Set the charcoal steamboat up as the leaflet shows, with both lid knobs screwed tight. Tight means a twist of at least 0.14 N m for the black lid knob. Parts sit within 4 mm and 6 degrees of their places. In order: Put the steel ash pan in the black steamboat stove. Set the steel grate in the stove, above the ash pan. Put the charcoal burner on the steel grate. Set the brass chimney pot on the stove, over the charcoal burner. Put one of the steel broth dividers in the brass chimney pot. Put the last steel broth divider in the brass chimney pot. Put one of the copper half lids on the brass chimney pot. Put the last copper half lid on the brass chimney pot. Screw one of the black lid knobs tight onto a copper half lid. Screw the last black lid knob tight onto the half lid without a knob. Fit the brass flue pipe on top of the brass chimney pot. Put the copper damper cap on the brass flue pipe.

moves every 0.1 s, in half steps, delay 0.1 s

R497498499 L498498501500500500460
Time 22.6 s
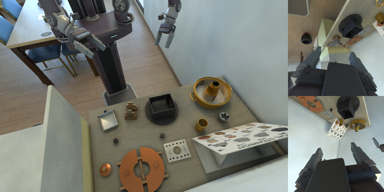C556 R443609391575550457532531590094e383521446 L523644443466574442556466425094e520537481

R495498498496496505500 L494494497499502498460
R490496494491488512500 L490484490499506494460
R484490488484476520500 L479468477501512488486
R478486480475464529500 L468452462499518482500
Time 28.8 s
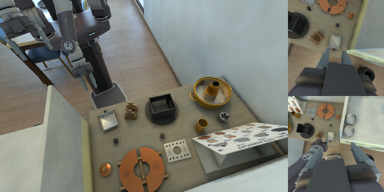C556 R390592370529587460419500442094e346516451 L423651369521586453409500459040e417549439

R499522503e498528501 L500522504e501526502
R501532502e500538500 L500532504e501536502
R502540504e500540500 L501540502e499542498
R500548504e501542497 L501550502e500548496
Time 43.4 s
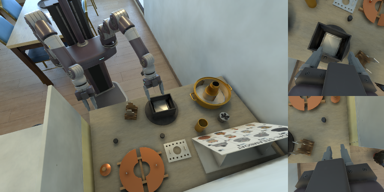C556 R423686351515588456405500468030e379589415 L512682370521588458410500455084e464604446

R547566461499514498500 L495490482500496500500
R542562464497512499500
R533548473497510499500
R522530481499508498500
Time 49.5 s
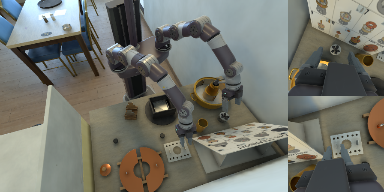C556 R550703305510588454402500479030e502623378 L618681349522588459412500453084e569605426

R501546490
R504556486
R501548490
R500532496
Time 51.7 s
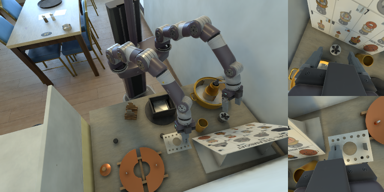C556 R548696314511588453402501479004e499608386 L618681349522588459412500453084e569605426

R475454593
R474456591502498504500
R476458595
R475462597501500502500
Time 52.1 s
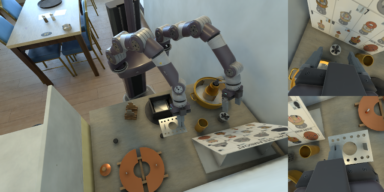C556 R543686334511588454402501479004e493593399 L618681349522588459412500453084e569605426

R473466598
R474472596
R473480597
R476496590501498502500
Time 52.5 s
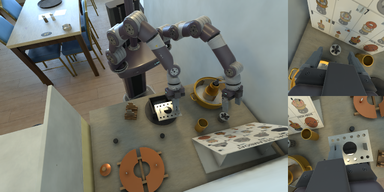C556 R538680355510588454402501479004e486584412 L618681349522588459412500453084e569605426

R479510579
R485526556
R489536535
R495534516
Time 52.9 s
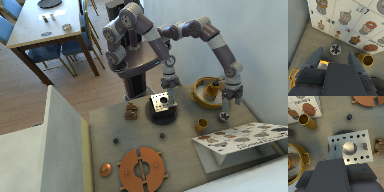C556 R534684369511588454402500478004e485583417 L618681349522588459412500453084e569605426

R497526506
R496512502
hold
hold
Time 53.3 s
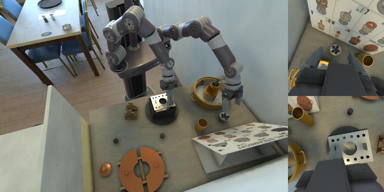C556 R533689371510588454402500478004e487585417 L618681349522588459412500453084e569605426

hold
R498498501
R496500502
R496500500
R494502501498498501500e507500496
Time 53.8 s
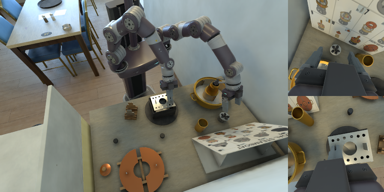C556 R533689370510588454402500478004e487585417 L618681349522588459412500453084e569605426

R494506501
R496506500
R496506500
R496506502
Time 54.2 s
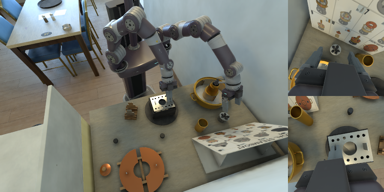C556 R533691370511588454403500477004e488586416 L618681349522588459412500453084e570605426

R496508502
R496508502
R498506501
R499506503
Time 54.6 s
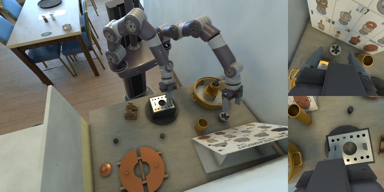C556 R532693370511588454403500477004e489588415 L618681349522588459412500453084e570605426

R497508504
R496508502
R498506501
R496508502
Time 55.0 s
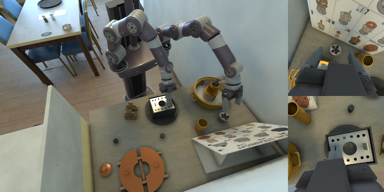C556 R533696370511588454403500477004e490589415 L618681349522588459412500453084e570605426

R496508502
R498506501
R498506501
R497508504
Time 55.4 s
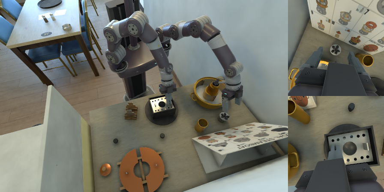C556 R533698370511588454403500477004e491591415 L618681349522588459412500453084e570605426

R497508504
R496508502
R496508502
R498506501
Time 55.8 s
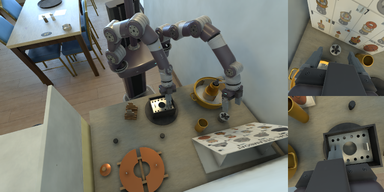C556 R532701370511588454403500477004e492592414 L618681349522588459412500453084e570605426

R498506501
R496508502
R496508502
R498504501
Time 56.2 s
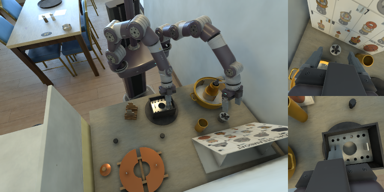C556 R533703370511588454403500477004e492594414 L618681349522588459412500453084e570605426

R498504501
R498504501
R498496501
hold
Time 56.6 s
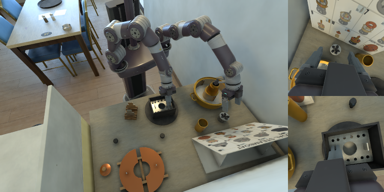C556 R533703370511588454403500477004e493595414 L618681349522588459412500453084e570605426

hold
hold
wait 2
R496500502500500500510
hold
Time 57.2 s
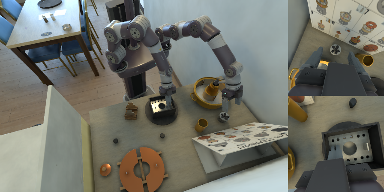C556 R533703370511588454403500477004e493595414 L618681349522588459412500453084e570605426

hold
R498498501
R498496501 L498500501
R497486504 L496510502
R497472504 L496522502
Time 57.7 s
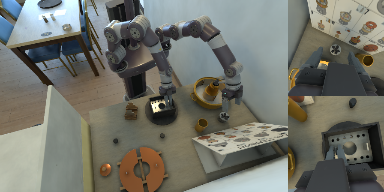C556 R532702370511588454403500477014e492594414 L618682349522588459412500453084e570605426

R497452506 L495540503
R495436507500498500500 L494550501
R490424507504490503500 L494542501
R483420507507480505500 L496526502
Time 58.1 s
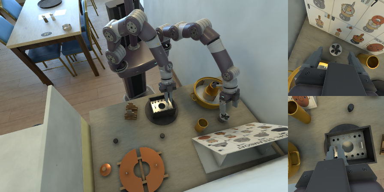C556 R532691372511588454403500475014e486584417 L617691349522588459412500453084e571609424

R472414506510468506500 L496512502
R456414503514460509500
R440422498516458512500 L496496502
R429438495517458514514
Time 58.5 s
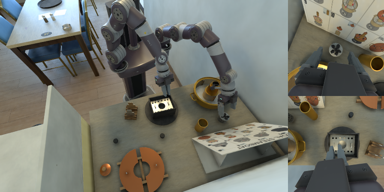C556 R524673372517592466412498452014e470572421 L617694349522588459412500453084e571610423

R418458492517458514500
R408476490514456513500
R401494490508456511500
R399510489503456505500
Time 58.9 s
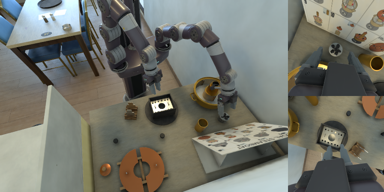C556 R507666370517597481433498426028e459569424 L617694349522588459412500453084e571610423

R400526492498456496500
R403536498495456491500
R408546502495458491500
R412554509496458493500
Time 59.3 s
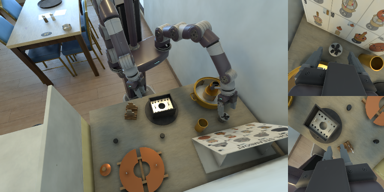C556 R486672369527595488461499408028e454570423 L617694349522588459412500453084e571610423

R423554514498462496500
R435548515499466498500
R452534512501476497500
R471520509500486500500
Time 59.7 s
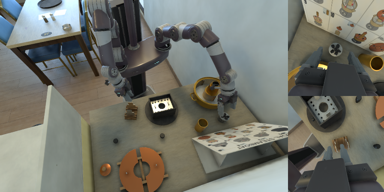C556 R470683372535594496488500401028e450573414 L617694349522588459412500453084e571610423

R486510508501494502500
hold
hold
R500498500498500501500
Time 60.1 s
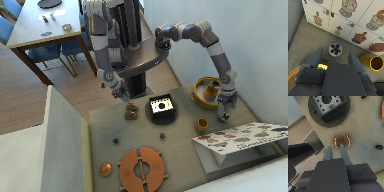C556 R469685372535594497491500400028e450574413 L617694349522588459412500453084e571610423

hold
hold
L501498502
hold
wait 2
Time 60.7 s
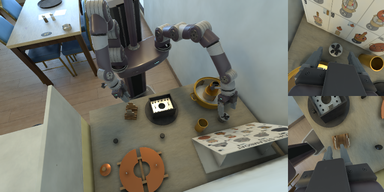C556 R469684372534594497491500400028e450574413 L617694349522588459412500453084e571610423

L500506500
L501516497
R499500503 L504530491
L507542487
L507550487
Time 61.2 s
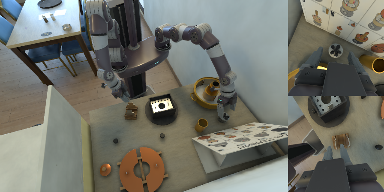C556 R469685372534594497491500400028e450574413 L618700347522588459412500453084e572616421

L503548489
L502534495
L502520499
L500508500
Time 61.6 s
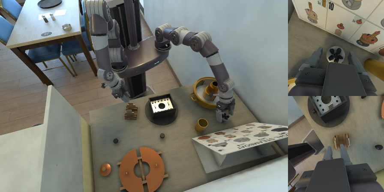C556 R469685372534594497491500400028e450574413 L619708345522588459412500453084e574623419

hold
L499498503
L499498503500500500460
L499498503500500500460
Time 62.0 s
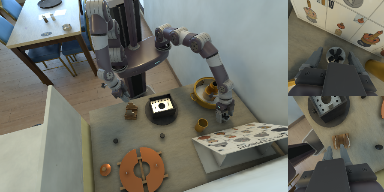C556 R469685372534594497491500400028e450574413 L619709345522588459412500453067e574623419

L499498503498500501460
L499498503498500501490
L499498503500500500490
L500498500500500500490
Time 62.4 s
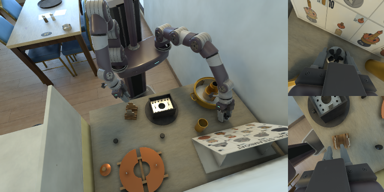C556 R469685372534594497491500400028e450574413 L619709345522588458412500453056e574623419

L500498500
L499498503500500500500
L499498503
hold
hold
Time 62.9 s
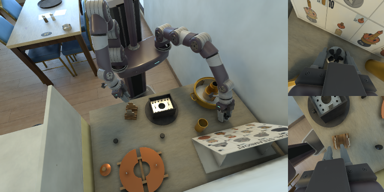C556 R469685372534594497491500400028e450574413 L619709345522588458412500453056e574623419

L499486503
L498472501
L496452502500502500500
L488438504
L470436507500506500500
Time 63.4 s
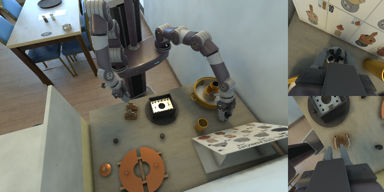C556 R469685372534594497491500400028e450574413 L618702345522588458411500454056e572617420

L446444513500508500500
L425454517500508500500
L408460520500508500500
L402466521501506502500
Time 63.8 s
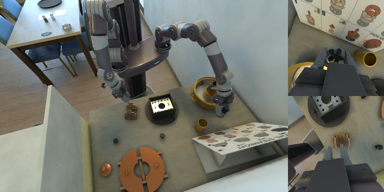C556 R469685372534594497491500400028e450574413 L603690348520588456409500459056e564602424

L400472525501506502500
L401476524501506502500
L399478523503506501500
L397478524
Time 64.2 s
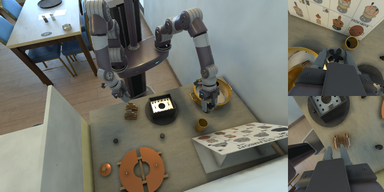C556 R469685372534594497491500400028e450574413 L584685353518588456407500463056e552591429

L400480525500504500500
L397484524500506500500
L399484523501506502500
L395488525501506502500
